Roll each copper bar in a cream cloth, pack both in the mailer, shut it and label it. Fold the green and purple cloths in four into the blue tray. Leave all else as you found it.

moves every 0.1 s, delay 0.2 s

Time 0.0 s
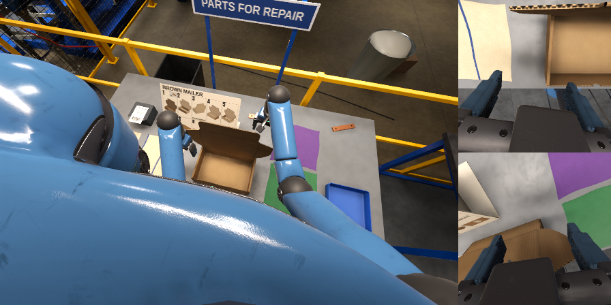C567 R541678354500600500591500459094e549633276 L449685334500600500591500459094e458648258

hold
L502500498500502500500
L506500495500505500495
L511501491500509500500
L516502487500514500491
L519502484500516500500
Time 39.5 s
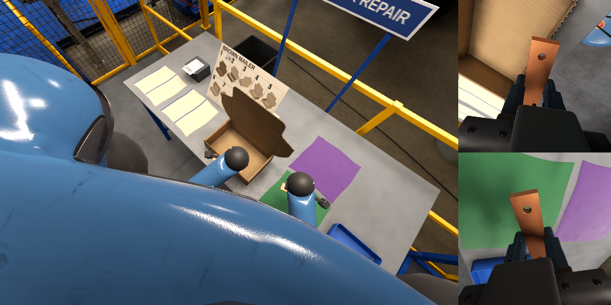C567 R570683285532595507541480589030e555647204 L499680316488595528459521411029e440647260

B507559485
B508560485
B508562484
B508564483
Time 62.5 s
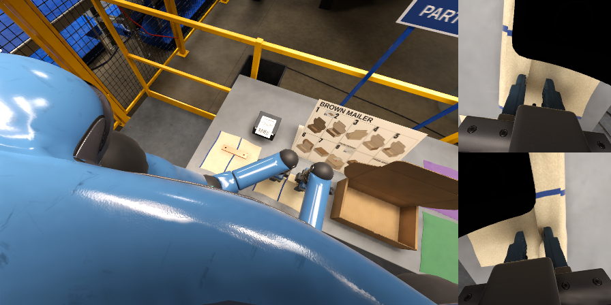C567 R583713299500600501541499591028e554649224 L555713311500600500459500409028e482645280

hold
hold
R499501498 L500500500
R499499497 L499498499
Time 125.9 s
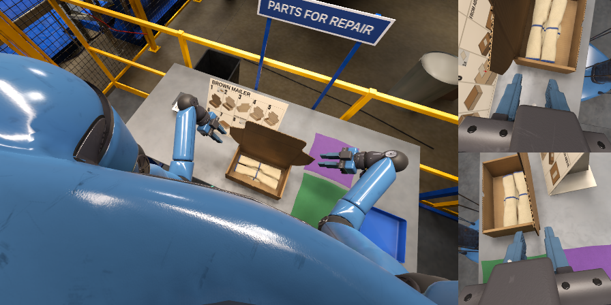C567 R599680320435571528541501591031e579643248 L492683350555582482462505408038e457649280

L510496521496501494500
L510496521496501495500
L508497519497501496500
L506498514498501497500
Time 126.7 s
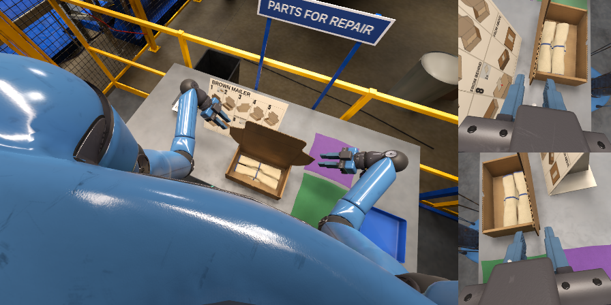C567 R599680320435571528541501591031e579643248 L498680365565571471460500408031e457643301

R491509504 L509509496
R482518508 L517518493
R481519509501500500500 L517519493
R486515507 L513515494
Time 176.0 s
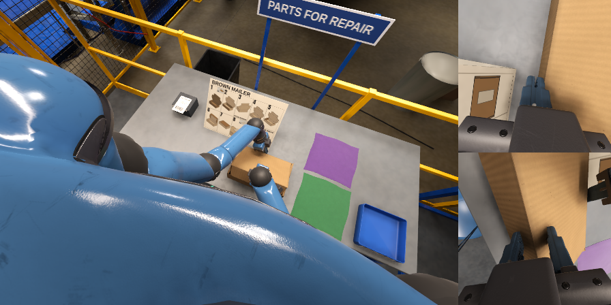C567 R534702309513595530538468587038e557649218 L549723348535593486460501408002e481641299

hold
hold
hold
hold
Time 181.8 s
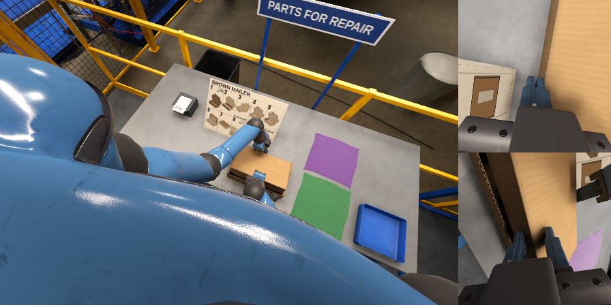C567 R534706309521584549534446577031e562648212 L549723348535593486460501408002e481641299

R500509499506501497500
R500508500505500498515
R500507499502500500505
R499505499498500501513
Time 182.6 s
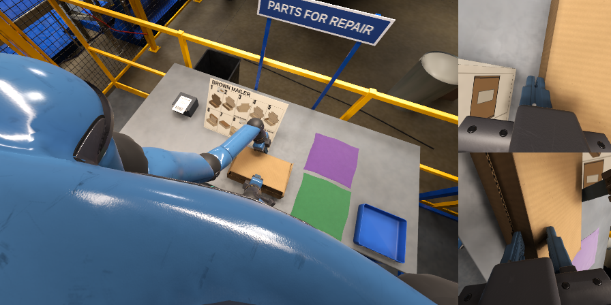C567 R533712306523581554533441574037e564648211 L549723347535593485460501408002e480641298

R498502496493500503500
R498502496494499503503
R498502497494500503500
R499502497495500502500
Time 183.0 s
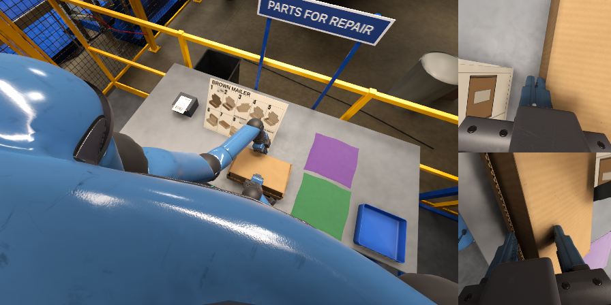C567 R532713305520587545536451580056e563648212 L549723347534593485459500409003e480641298

R499502498496500501500
R499502498497500501500
hold
R500501499500500501504
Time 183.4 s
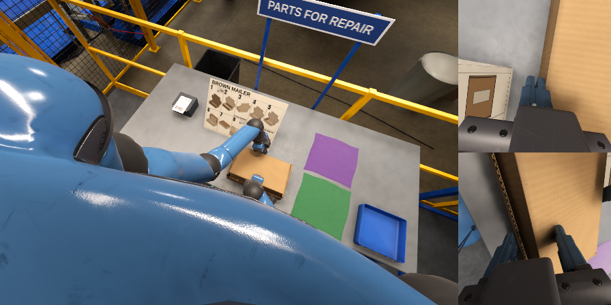C567 R532714304517591539537458583059e561648213 L549724347534593484459500409003e480641298

hold
hold
R500501499499500500500
R500501499499500500504
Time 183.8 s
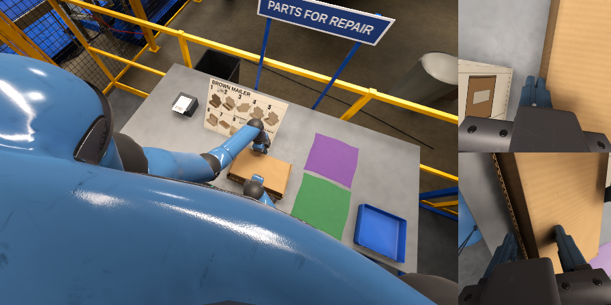C567 R532714304516591538537459583059e561648213 L549724347534593484459500409003e481641298

R500500500500500500497
hold
hold
hold
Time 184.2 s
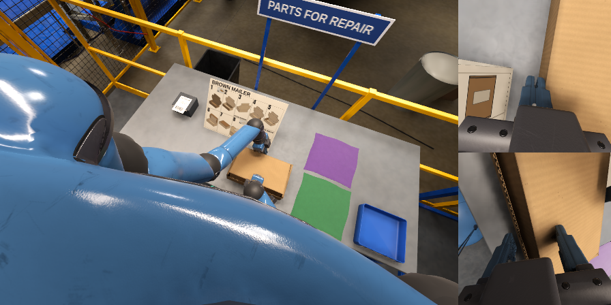C567 R532714304516591538537459583060e561648213 L549723347534593484459500409003e481641298

hold
hold
hold
hold
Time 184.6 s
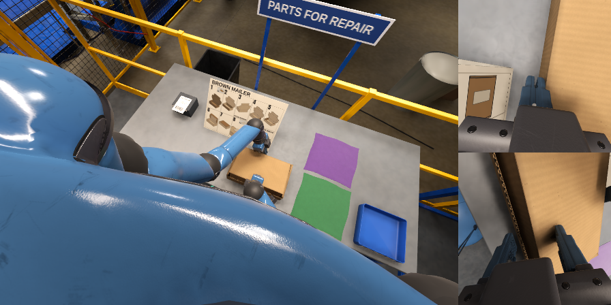C567 R532714304516591538537459583060e561648213 L549723347534593484459500409003e481641298

hold
hold
hold
hold
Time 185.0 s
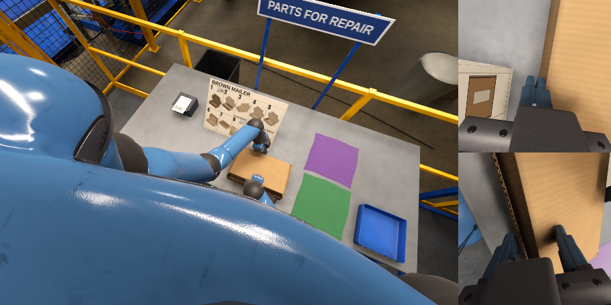C567 R532714304516591538537459583060e561648213 L549724347534593484459500409003e481641298

hold
hold
hold
hold
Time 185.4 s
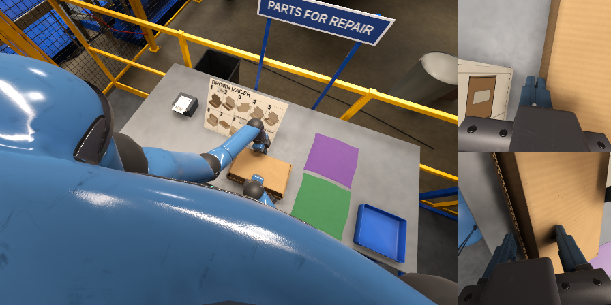C567 R532714304516591538537459583060e561648213 L549724347534593484459500409003e481641298

hold
hold
hold
hold
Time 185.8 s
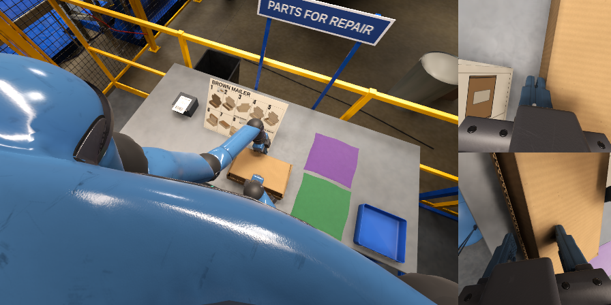C567 R532714304516591538537459583060e561648213 L549724347534593484459500409003e481641298

hold
hold
hold
hold
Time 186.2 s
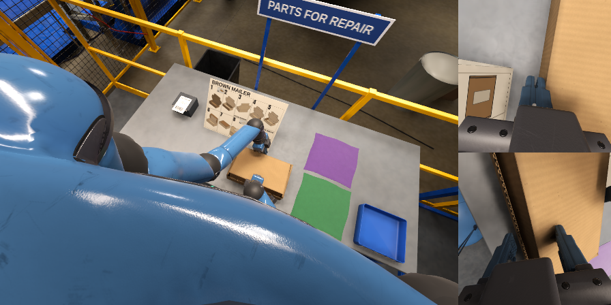C567 R532714304516591538537459583060e561648213 L549724347534593484459500409003e481641298

hold
hold
hold
hold
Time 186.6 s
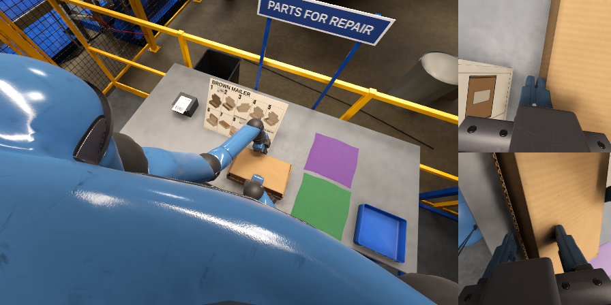C567 R532714304516591538537459583060e561648213 L549724347534593484459500409003e481641298

hold
hold
hold
hold
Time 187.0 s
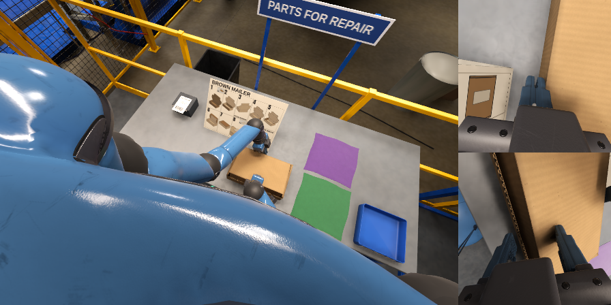C567 R532714304516591538537459583060e561648213 L549724347534593484459500409003e481641298

hold
hold
hold
hold
hold
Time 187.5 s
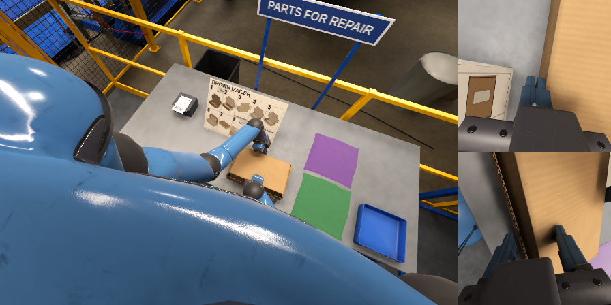C567 R532714304516591538537459583060e561648213 L549724347534593484459500409003e481641298

R499502499499501500500
R499503498
R499505496498500501500
R498507496497500501500
R499509497497500501500
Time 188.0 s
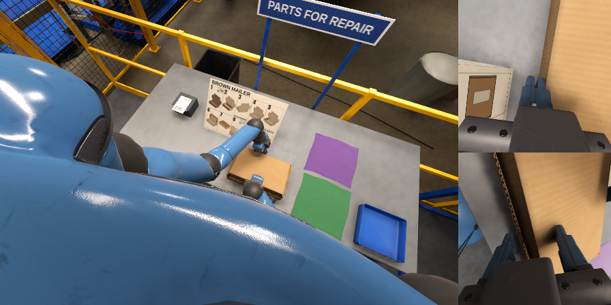C567 R532715303517591537537459583060e561648213 L549724347534593484459500409003e481641298

R499508498498500501500
R500508499498500501500
R500508499
R500507500499500501500
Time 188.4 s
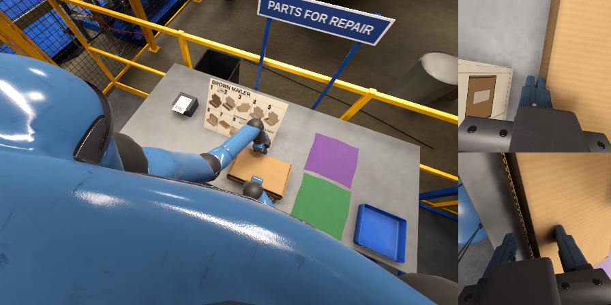C567 R531719302515593534538463585060e561648214 L549723347534593484459500409003e481641298

R500506500498500501500
R500504500
R500503500
hold
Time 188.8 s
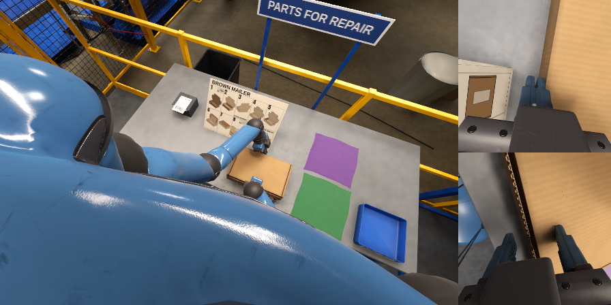C567 R531721302514594532538465586060e560648215 L549723347534593484459500409003e481641298

R500501500499500500500
hold
hold
hold
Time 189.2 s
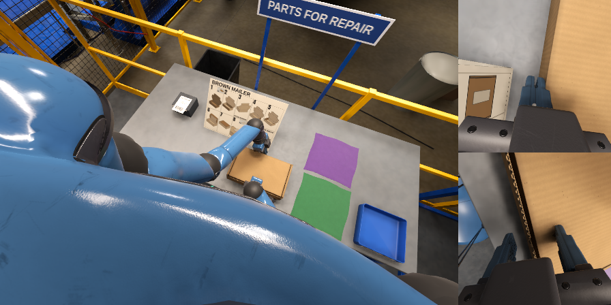C567 R531722302514594531538466586060e560649215 L549723347534593484459500409003e481641299

hold
hold
hold
hold
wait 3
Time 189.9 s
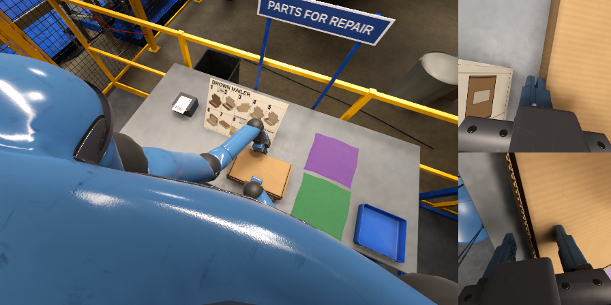C567 R531722302514594531538466586060e560649215 L549723347534593484459500409003e481641299

hold
hold
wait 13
R500502500
hold
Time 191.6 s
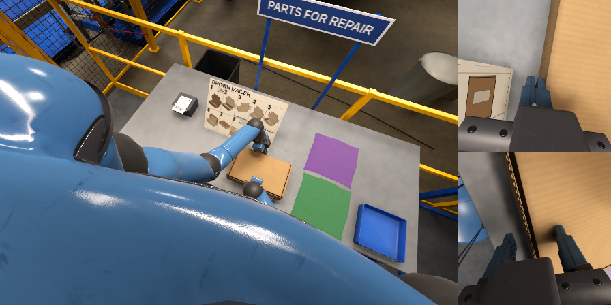C567 R531722302514594531538466586060e560649215 L549723347534593484459500409003e481641299

R500502500
R500503500
hold
R500500500500500500500
hold
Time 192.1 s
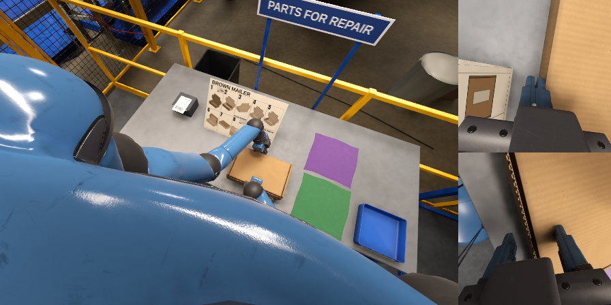C567 R531722302514594531538465586060e560649215 L549723347534593484459500409003e481641299

hold
hold
hold
hold
R500495500499500500500 L500495501
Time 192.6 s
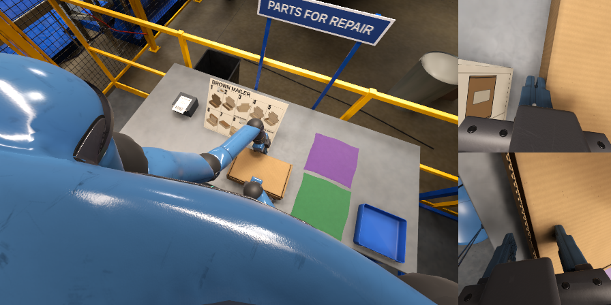C567 R531722302514594532538465586060e560648215 L549723347534593484459500409003e481641298

R500490500 L499490502
R499489500 L499488502
R499490500 L499490501
R500493500 L500494501
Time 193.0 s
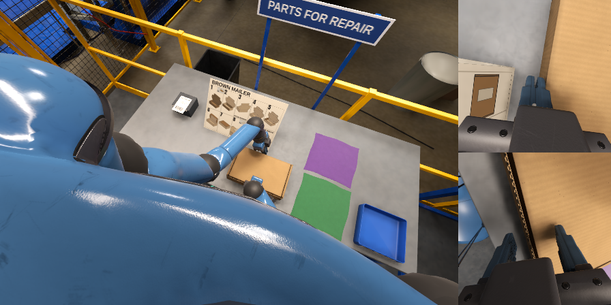C567 R531719302514594531538466586060e560648215 L549721347534593484459500409003e480641298

hold
hold
hold
R500497500 L500497500499497499500
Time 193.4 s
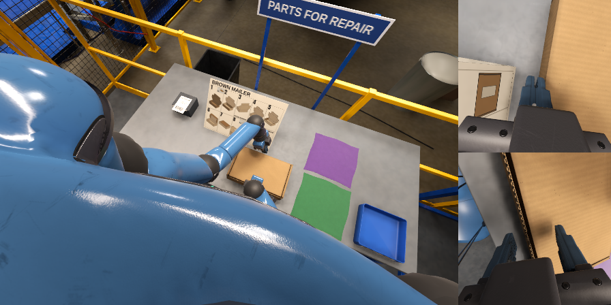C567 R531717302514594531538466586060e560648214 L549719348534593484459500409003e480642298

R500494500 L500493500498493498500
R500492500 L500489501497489498500
R501489500 L499487501496486497500
R502489500 L498488501495485496500
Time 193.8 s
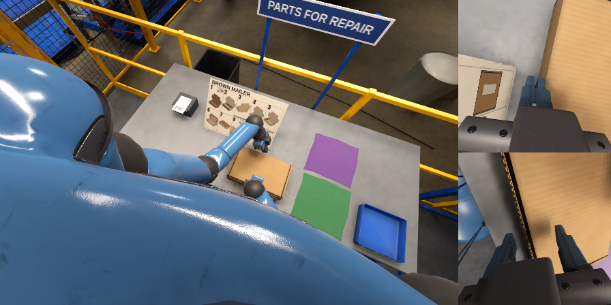C567 R531715302514594531538466586060e560648214 L549717348537592485466498406003e478642297

R502491501501500500496 L497489502494484496505
R505493502 L494490503494484496500
R509493503502500499492 L491490505495485496506
R513493504502500499500 L486491506495485496500
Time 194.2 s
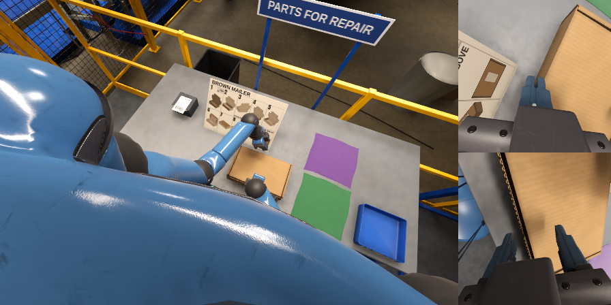C567 R532711302514594532538465586060e561648213 L548711349545588488489492401003e474644293

R517493505502500499494 L482491507495484495504
R520494506503500499500 L478492508495484495500
R521495507503500499497 L476493509495485496503
R522495507502500499500 L475493510495485496500
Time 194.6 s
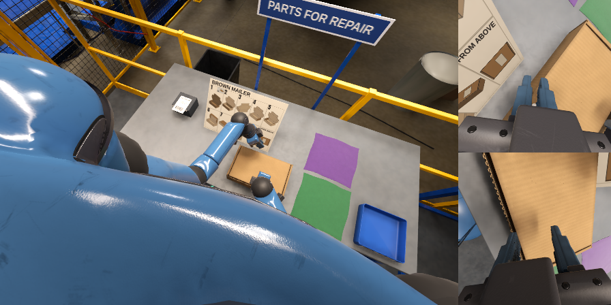C567 R539708304515593534538462585048e560648211 L541707351554584493512484402012e468646289

R523496507502500499496 L473494510494484496503
R523497506503500498500 L473496510494484496500
R522497506503501498500 L473497511495485496503
R521498506502501499500 L474498510495485495500
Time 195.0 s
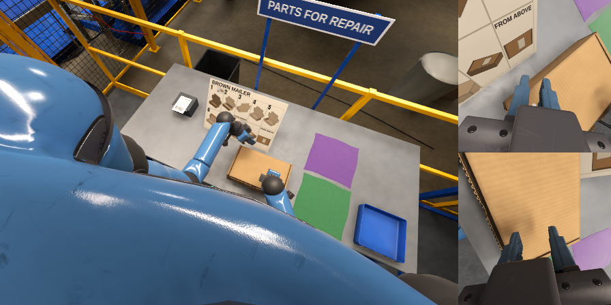C567 R549706307516591538537459583041e559648208 L529704356560580500534474410018e463648284

R520499506502500499496 L475498510495485495503
R520500505 L475499510496485495500
R521500505 L475499511496485494503
R522500506501500500500 L474500511495484494500
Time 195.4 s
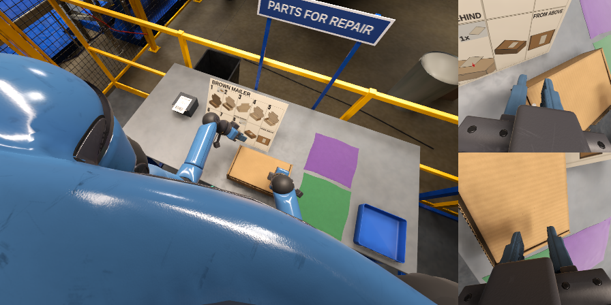C567 R558706310518590540537456582037e557647207 L517703361565576508551465422024e459649280

R522501506501500499496 L473499511495484494503
R522501505501500499500 L472499511495485494500
R520501505 L471500511495485494503
R518501505 L471500512495485495500
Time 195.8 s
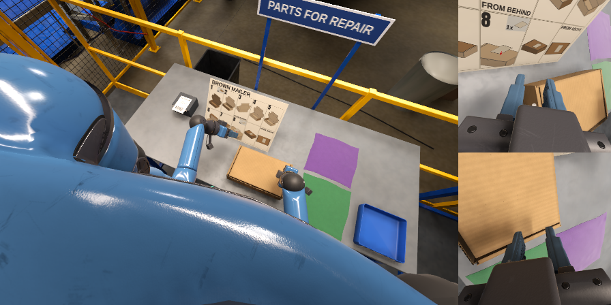C567 R568706313518589541536455581033e554648208 L505703365569570519564454439030e457649276

R515501504501500499497 L471499512495485495500
R511501502 L471499512496485494500
R506500501 L470499512496485494500
R503499501 L469499513496485494500
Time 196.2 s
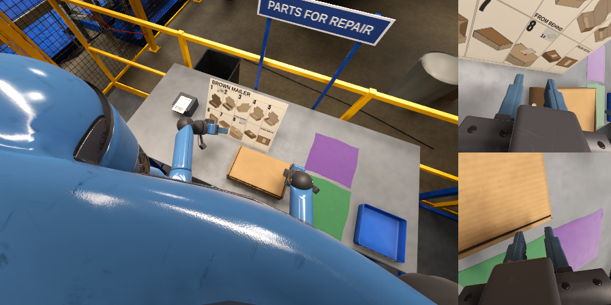C567 R575707314518589542536454581030e552648211 L492703371569566530572444459033e456649275

L469500513496485493505
L468501513496485492500
L467502514496485493500
L467503514497485493500
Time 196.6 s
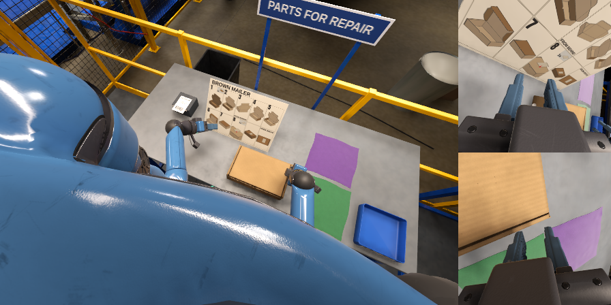C567 R577707315519589542536454581030e552648211 L478703376568561541572434480034e455649275

R500500500501500500500 L467503513497485492500
L466504513496485493500
L466504513496485493500
L468504513497485493503
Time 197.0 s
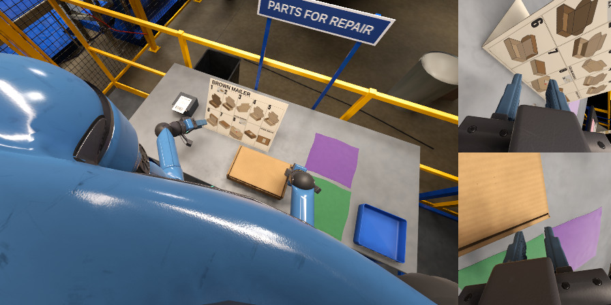C567 R576707315519588543536453581030e552648211 L463704382564555553566425499038e453649278

L469504513497486493500
L470504513497486492500
L470504513498485491500
L471505512498485491494
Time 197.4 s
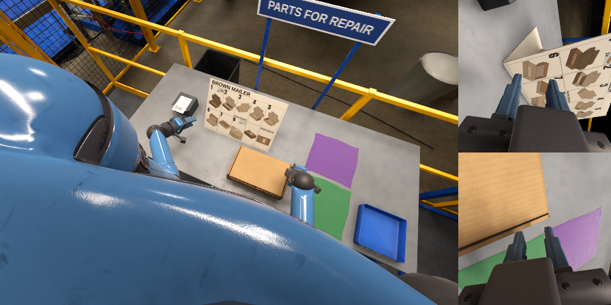C567 R577707315519588543536453581030e552648211 L449706388557551564555418517040e450648283

L472505511498485492500
L473505511498486492500
L473505511498486491504
L476506509498487492500
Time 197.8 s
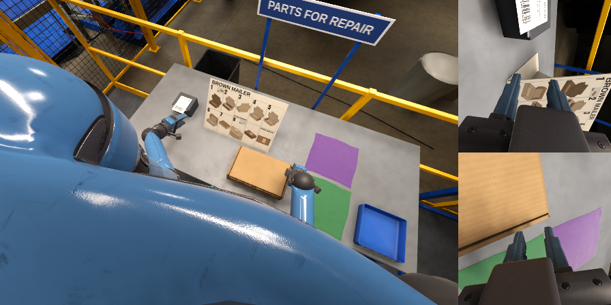C567 R577707315519588543536453581030e552648211 L436708393548546575537412530039e446647287

L480505508499489494500
L485503506499492495500
L491502503499494497500
L497501501
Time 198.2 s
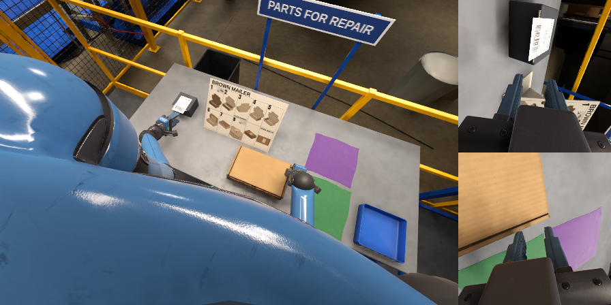C567 R577707315519588543536453581030e552648211 L426710397539543582521410537035e442645291

hold
hold
L500500500
hold
hold
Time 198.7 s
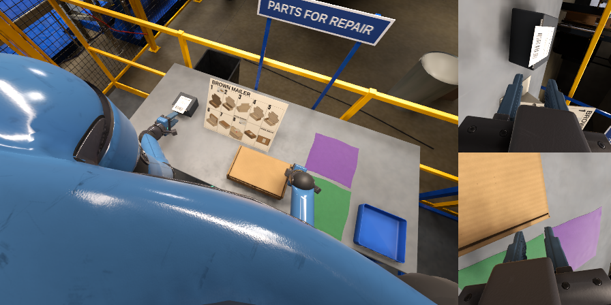C567 R576707315519588543536453581030e552648211 L425711398537543583518410539035e441645292

R500499500e500504500 L500499500e501504498
Re500507500 Le503509496
Re500510499 Le503512494
Re500512499 L500499500e504514494
Re500514500 Le504516493
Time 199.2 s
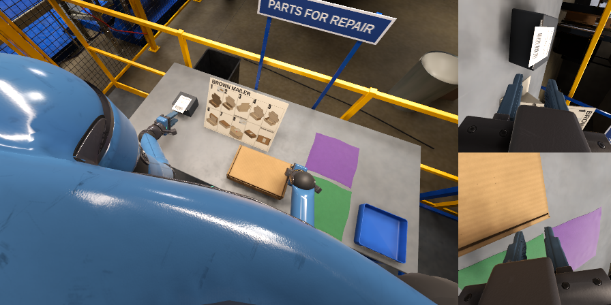C567 R577705315519588543536453581030e552648211 L425709398537543583518410539035e442645291

R500499500e500516500 Le504518493
Re500518501 Le505520493
Re500520501 Le504522493
Re501521502 Le504522494
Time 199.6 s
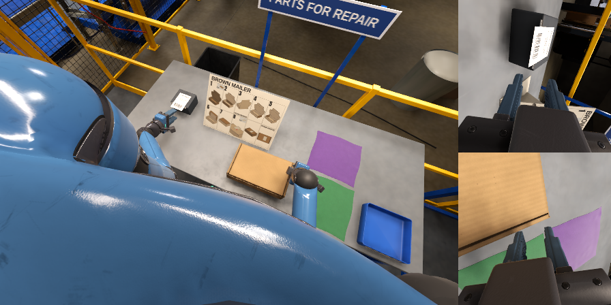C567 R576699315519588543536453581030e552648211 L425703398537543583518410539035e444646288

Re501521503 Le504522494
Re501521503 Le503522495
Re501521504 Le503522496
Re501521505 Le502521496
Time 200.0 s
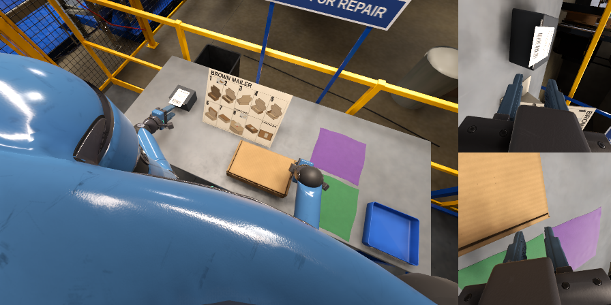C567 R576690315519588543536453581030e552648211 L425694398537543583518410539035e446647285

Re501521505 Le502521497
R500500500e501521506 Le502521497
Re501520506 Le501520498
Re501518506 Le501517499
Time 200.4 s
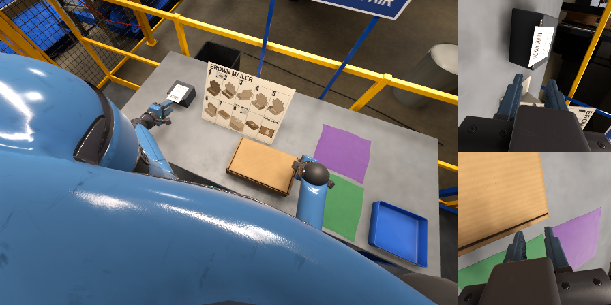C567 R576681315519588543536453581030e552648213 L425685398537543583518410539035e447648284

Re501515506 L500500500e500515499
Re501513505 Le500512500
Re501510505 Le500510500
R500501500
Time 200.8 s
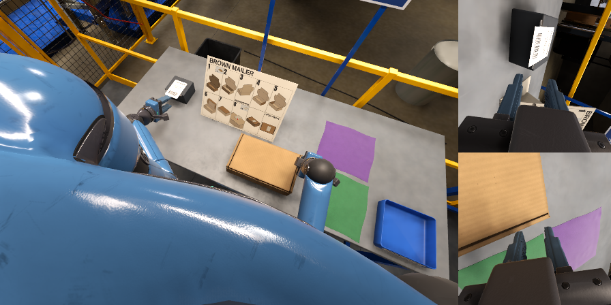C567 R576673315519588543536453581030e553649215 L425677398537543583518410539035e447648283

Re500505502 L500501500e500505500
hold
L500500500
hold
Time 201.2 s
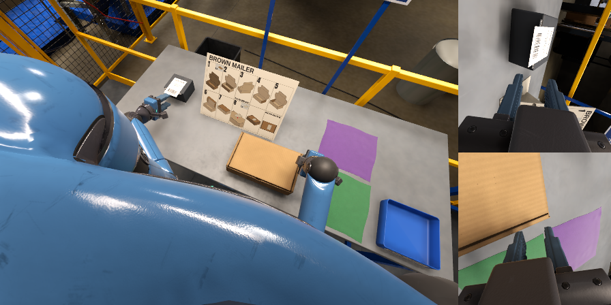C567 R576670315519588543536453581030e553649217 L425674398537543583518410539035e447648283

hold
hold
L498502501503500498500
L496505504505500497500
L493508508508500496500
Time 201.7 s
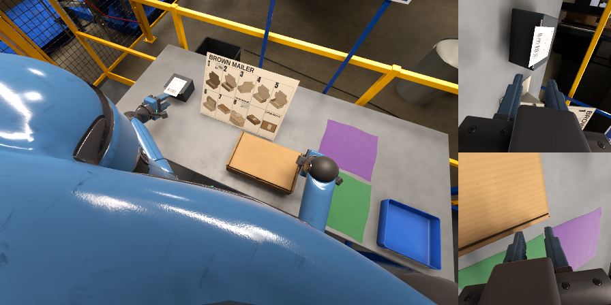C567 R576670315519588543536453581030e553649217 L425674398537543583518410539035e447648283

L492510511511500495500
L493512513512500494500
L495512515512499494495
L498511519512499495500
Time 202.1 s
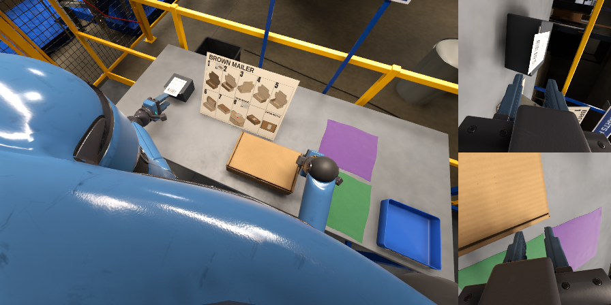C567 R576670315519588543536453581030e553649217 L422677401539530587512405527035e445647286

L501510522511500495500
L503506519507500497505
L505503514
L505501509501500500500
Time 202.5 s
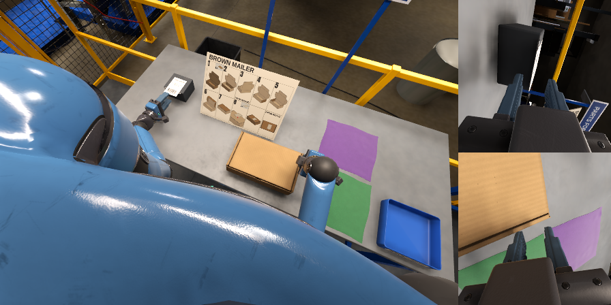C567 R576670315519588543536453581030e553649217 L421682410541510591504400509035e438643296

L503500506
L502500503
L501500502
hold
